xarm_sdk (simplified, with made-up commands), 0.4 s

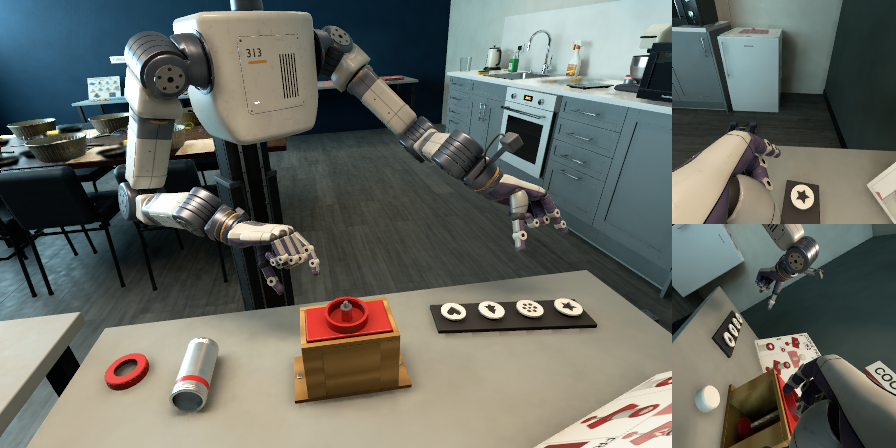R 423 -189 138, 61 4 -79, 59 65 49, 41, tips 15 8 124, 15 85 125, 6 43 75, -10 40 67, -21 39 60. L 686 191 168, 58 -16 -80, -26 -97 0, 72, tips 15 12 123, 15 -106 124, 6 -43 74, -10 -40 66, -21 -39 60. Base. Camera 874 -459 509, -69 56 -46, 66 75 -6
right.set_servo_cartesian([422.5, -188.5, 138.2, 148.4, 21.9, 125.0])
right.set_gripper_position(364)
right.move_thumb(15.3, 8.2, 124.1)
right.move_index(15.2, 85.4, 125.3)
right.move_middle(6.3, 43.3, 74.7)
right.move_ring(-9.8, 40.3, 66.6)
right.move_little(-21.4, 39.1, 60.0)
left.set_servo_cartesian([685.7, 190.6, 168.0, -180.0, -37.2, -15.0])
left.set_gripper_position(635)
left.move_thumb(15.1, 12.3, 123.0)
left.move_index(15.4, -105.5, 123.8)
left.move_middle(6.0, -43.4, 74.3)
left.move_ring(-9.7, -40.1, 66.3)
left.move_little(-21.4, -39.0, 59.9)
base.move(0.0, 0.0, 0.0)

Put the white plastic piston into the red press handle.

right.set_servo_cartesian([434.8, -136.4, 93.4, 163.4, 32.1, 139.3])
right.set_gripper_position(363)
right.move_thumb(15.3, 8.0, 124.1)
right.move_index(15.6, 84.8, 125.4)
right.move_middle(6.3, 43.3, 74.9)
right.move_ring(-9.9, 40.3, 66.6)
right.move_little(-21.2, 39.1, 60.1)
left.set_servo_cartesian([685.7, 190.6, 168.6, -180.0, -37.2, -15.0])
left.set_gripper_position(633)
left.move_thumb(15.0, 12.0, 123.1)
left.move_index(15.6, -105.6, 124.2)
left.move_middle(6.0, -43.4, 74.2)
left.move_ring(-9.8, -40.3, 66.5)
left.move_little(-20.6, -38.9, 59.8)
